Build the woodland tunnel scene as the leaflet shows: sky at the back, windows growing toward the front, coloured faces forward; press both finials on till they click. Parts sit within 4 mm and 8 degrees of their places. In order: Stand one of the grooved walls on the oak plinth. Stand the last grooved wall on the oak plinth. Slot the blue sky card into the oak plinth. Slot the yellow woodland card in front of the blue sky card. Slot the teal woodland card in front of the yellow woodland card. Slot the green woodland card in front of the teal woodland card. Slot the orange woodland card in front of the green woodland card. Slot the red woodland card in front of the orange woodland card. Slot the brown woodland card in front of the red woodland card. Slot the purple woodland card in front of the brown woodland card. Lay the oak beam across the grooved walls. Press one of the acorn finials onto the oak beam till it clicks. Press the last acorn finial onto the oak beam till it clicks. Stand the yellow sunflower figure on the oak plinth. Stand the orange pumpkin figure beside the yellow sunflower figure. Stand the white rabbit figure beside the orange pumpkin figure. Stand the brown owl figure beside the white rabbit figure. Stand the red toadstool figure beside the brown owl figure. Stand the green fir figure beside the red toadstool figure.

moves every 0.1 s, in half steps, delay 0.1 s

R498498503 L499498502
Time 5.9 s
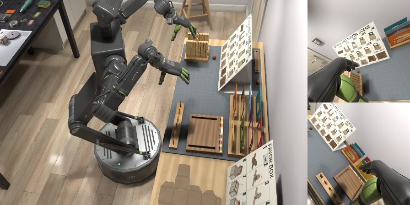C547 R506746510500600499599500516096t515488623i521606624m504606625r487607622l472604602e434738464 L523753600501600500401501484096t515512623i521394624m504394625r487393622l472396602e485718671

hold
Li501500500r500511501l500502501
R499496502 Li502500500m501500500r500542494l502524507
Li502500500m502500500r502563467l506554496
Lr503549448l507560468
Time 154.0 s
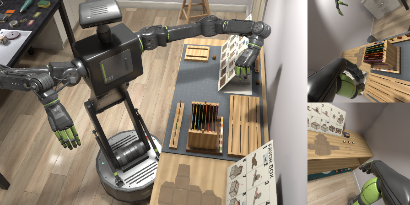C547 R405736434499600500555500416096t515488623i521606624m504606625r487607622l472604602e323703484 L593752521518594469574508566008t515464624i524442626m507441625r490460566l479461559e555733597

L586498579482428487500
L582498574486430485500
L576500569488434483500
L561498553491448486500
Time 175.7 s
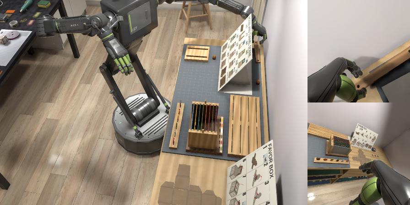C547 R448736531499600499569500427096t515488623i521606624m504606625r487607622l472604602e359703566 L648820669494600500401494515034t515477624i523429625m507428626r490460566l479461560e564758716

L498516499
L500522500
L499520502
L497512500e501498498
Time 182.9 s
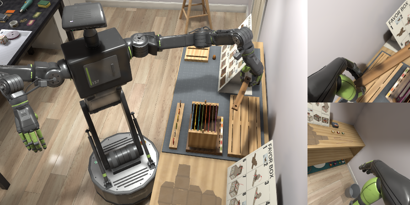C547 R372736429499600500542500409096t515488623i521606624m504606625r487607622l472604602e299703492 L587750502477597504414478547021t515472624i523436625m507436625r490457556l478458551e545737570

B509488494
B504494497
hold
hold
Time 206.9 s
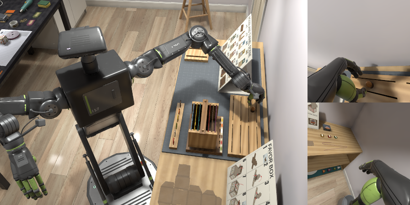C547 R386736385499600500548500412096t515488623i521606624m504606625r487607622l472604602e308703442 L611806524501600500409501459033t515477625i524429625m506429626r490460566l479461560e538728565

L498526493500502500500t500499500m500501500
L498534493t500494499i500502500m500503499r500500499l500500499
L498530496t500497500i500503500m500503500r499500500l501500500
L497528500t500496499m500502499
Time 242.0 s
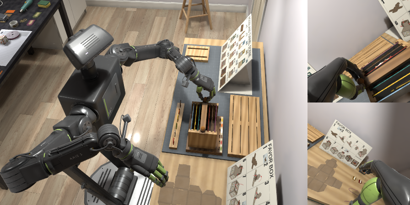C547 R481736388500600499596500473096t515488623i521606624m504606625r487607622l472604602e386703372 L545784516502600497402503519010t515466624i524441626m505440625r490457556l478458551e498764591

L491528506t503475489i497514494m501514494
hold
L493518502502500504500
L496508502500500503500
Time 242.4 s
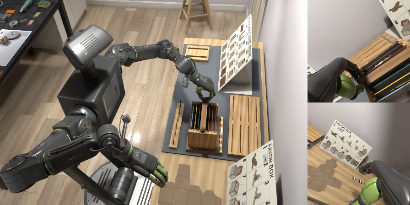C547 R480736388500600499596500473096t515488623i521606624m504606625r487607622l472604602e386703372 L545784516502600497402502518010t515465623i524440626m506439625r490457556l478458551e498765591

L499498502499502502500
L499490502498502499500
L499488502
hold
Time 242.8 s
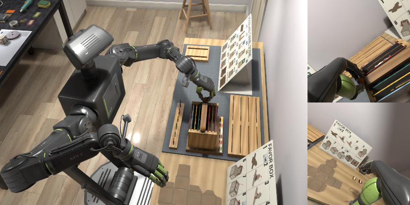C547 R481736388499600499596500473096t515488623i521606624m504606625r487607622l472604602e386703372 L546784516502600497402503519010t515465623i524440626m506439626r490457556l478458551e498764591

hold
hold
L499496502498500499500t502478491i497514495m500513494
L500498503t502481493i498512496m500511495
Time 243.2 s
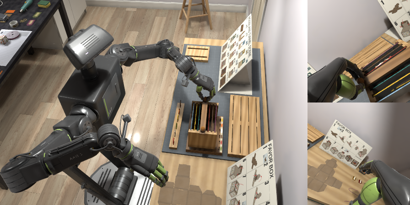C547 R481736388500600499596500473096t515488623i521606624m504606625r487607622l472604602e386703372 L545783516503600497402503519010t515465623i524440626m506439626r490457556l478458551e498764591

L498498503500500497500t501484494i498511496m500510495
Lt501486496i498510497m499509496
Lt501487496i498509497
Lt501488496i498508497m500508497
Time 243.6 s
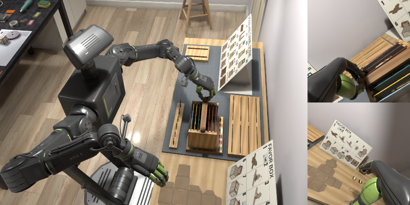C547 R481736388500600499596500473096t515488623i521606624m504606625r487607622l472604602e386703372 L545783516504600497402505519011t515466624i525441626m505440625r490457556l478458551e497764591

L499498502t502485495i498508497
L498502503t503476490i497513495m500512494
L495506504t503474489i496514495m499513494
L493512502500498500500
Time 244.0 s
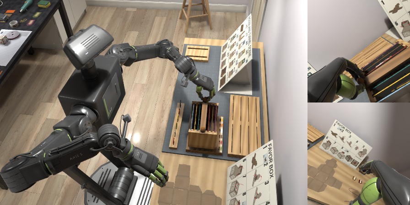C547 R481736388500600499596500473096t515488623i521606624m504606625r487607622l472604602e386703372 L545784516504600497402505519010t516465624i525441626m506440625r490457556l478458551e497765592

L492516504502498504500m500514493
L491524506502500507500i497515494
L491530506
L489530504502500507500
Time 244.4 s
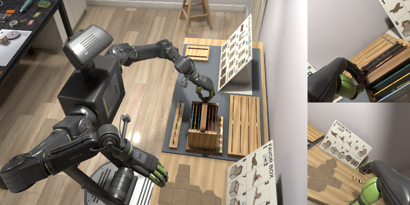C547 R480736388500600499596500473096t515488623i521606624m504606625r487607622l472604602e386703372 L545784516505600496402505518010t516464623i524440626m506439625r490457556l478458551e497765592

hold
L493520502
L496508502500502503500
L499498502500502500500
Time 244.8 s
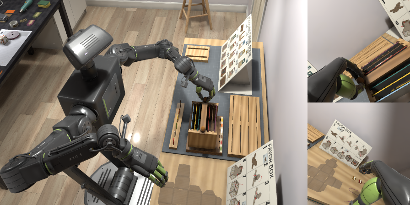C547 R481736388500600499596500473096t515488623i521606624m504606625r487607622l472604602e386703372 L545784516504600496402505518010t516464623i524440626m506439625r490457556l478458551e497765591

L500490503498500499500
L500488500
hold
hold
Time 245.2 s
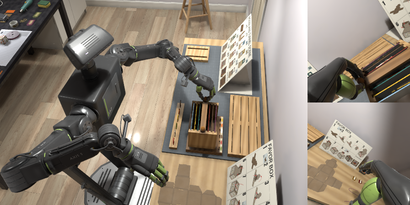C547 R481736388500600499596500473096t515488623i521606624m504606625r487607622l472604602e386703372 L546783516505600496402505518010t516465623i524440626m506439625r490457556l478458551e497765591

hold
L498496503498500496500t502480492i498513495m499513494
L496494505495500494500t501483494i498512496m499511495
Lt501486495i498510497m500510496
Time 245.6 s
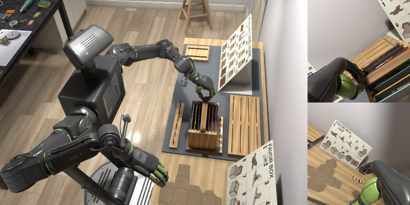C547 R481736388500600499596500473096t515488623i521606624m504606625r487607622l472604602e386703372 L545783516507600494402508518010t516465623i525440626m505439625r490457556l478458551e496765592

Lt501487496m500509497
L499494502498500499500t501488496i497509497m500508497
Lt501489496i498508497m500507497
L498496503t501485495i498509497m500508496
L496504505t502477491i497513495m500512494
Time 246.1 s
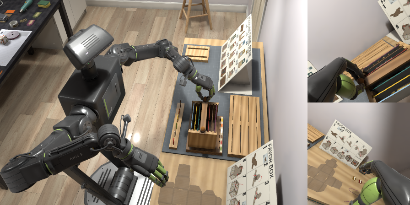C547 R481736388500600499596500473096t515488623i521606624m504606625r487607622l472604602e386703372 L545783516507600493402509518011t516466624i525440626m506440626r490457556l478458551e496765593

L498510506499500502500t503474489i497515494m500513493
L496516505
L494520505501500506500
L489526504502500507500m499514494
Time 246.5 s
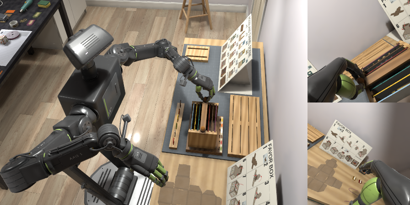C547 R480736388500600499596500473096t515488623i521606624m504606625r487607622l472604602e386703371 L545785517507600493402508518009t516464623i526441626m506438625r490457556l478458551e495765594

L489532504504500508500
L489534504
L492530504
L495520504501502506500
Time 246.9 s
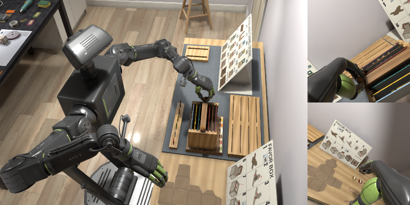C547 R480736388500600499596500473096t515488623i521606624m504606625r487607622l472604602e386703372 L545785517507600493402508518008t516463622i526440626m505438625r490457556l478458551e495765594

L498510503500502503500
L499498502500500500500
L503488500498500499500
L503488500
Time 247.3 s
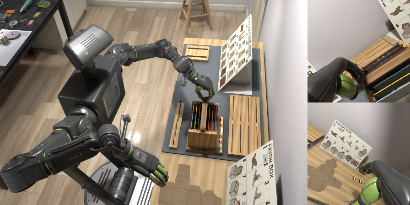C547 R481736388499600499596500473096t515488623i521606624m504606625r487607622l472604602e386703372 L546784517507599493402508518009t516463623i526441626m505438626r490457556l478458551e495765594

L499490502498500499500
L496492502
hold
hold
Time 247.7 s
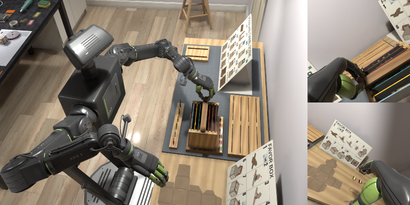C547 R481736388500600499596500473096t515488623i521606624m504606625r487607622l472604602e386703372 L545783516507599492402509518009t516463623i526441626m505438626r490457556l478458551e495765594

hold
L500498503
Lt502482493i496511496m500511495
L498498503t500494498i499504499m500504499
Lt500501500i500499500m500499500
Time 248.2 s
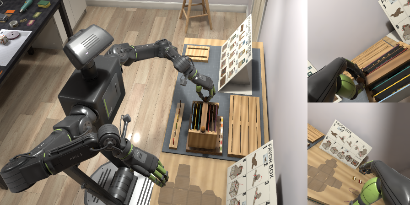C547 R481736388500600499596500473096t515488623i521606624m504606625r487607622l472604602e386703372 L546784516507599492402509518010t516464623i526440626m505438626r490457556l478458551e495765594

Lt500503500i500497500m500497500
L499498502t500504500i500495500m500495500
Lt500508500i500491499m500493499r500502503l500501504
Lt500509500i499494499m501496499r500501503l500501503
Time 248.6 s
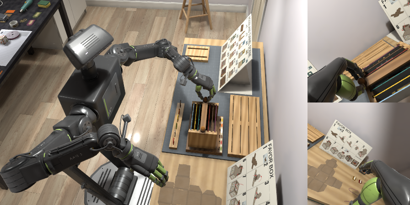C547 R481736388500600499596500473096t515488623i521606624m504606625r487607622l472604602e386703372 L546783517507599492402509518024t516471623i526433625m505432626r490458558l478459553e495765594

Lt500505501i498497500r500502506l501502506
Lr500500504l501500503
Lr500500504l500500503
Lr500500502l500500502
